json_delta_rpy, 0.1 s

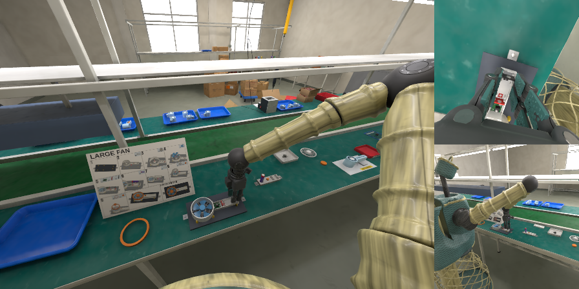R 536 -173 58, 0 0 -100, -99 -14 0, 26. Head -10 36. Camera 137 -16 657, 80 -14 -58, -18 -98 0

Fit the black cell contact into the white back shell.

{"arm": {"position": {"x": -0.8, "y": 1.2, "z": -2.0}, "grip": 0.19}}
